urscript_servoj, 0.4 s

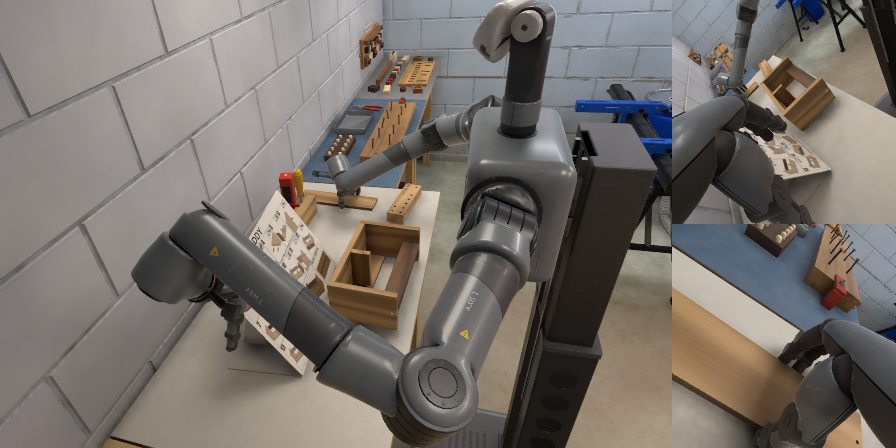R joints 33 59 -57 67 35 -75 123, 565 -556 16, 6 -2 -100, -7 -100 2, 69, tips 16 4 124, 27 89 125, 6 89 124, -16 90 121. L joints 19 80 4 104 125 -101 -70, 452 358 347, 4 -4 -100, 20 98 -3, 96, tips 17 12 122, 29 -105 124, 6 -106 125, -18 -106 121. Torso joints 775. Base. Camera 123 815 892, 28 -78 -57, -96 -28 -8
servoj([0.5745, 1.0227, -0.9995, 1.1771, 0.6165, -1.3066, 2.1506]) # right
rq_move(72) # right
set_thumb([0.016, 0.004, 0.124]) # right
set_index([0.027, 0.089, 0.125]) # right
set_middle([0.006, 0.089, 0.124]) # right
set_ring([-0.016, 0.090, 0.121]) # right
servoj([0.3354, 1.3995, 0.0703, 1.8123, 2.1876, -1.7699, -1.2176]) # left
rq_move(0) # left
set_thumb([0.017, 0.012, 0.122]) # left
set_index([0.029, -0.105, 0.124]) # left
set_middle([0.006, -0.106, 0.125]) # left
set_ring([-0.018, -0.106, 0.121]) # left
set_torso([0.775])
set_base([0.000, 0.000, 0.0000])

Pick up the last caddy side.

servoj([0.5755, 1.0186, -1.0029, 1.1693, 0.6136, -1.3037, 2.1503]) # right
rq_move(111) # right
set_thumb([0.018, 0.038, 0.119]) # right
set_index([0.026, 0.070, 0.124]) # right
set_middle([0.006, 0.080, 0.123]) # right
set_ring([-0.016, 0.085, 0.121]) # right
servoj([0.2407, 1.3274, 0.2471, 1.9127, 2.2589, -1.6698, -1.2901]) # left
rq_move(1) # left
set_base([0.000, 0.000, 0.0002])
